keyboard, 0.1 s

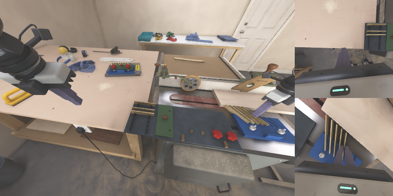R 575 426 315, 1 100 0, 93 -1 37, 10. L -260 262 256, 0 95 31, 100 0 0, 0. Base. Head 0 44. Camera 1376, 0 69 72, 100 0 0

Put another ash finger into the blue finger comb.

-
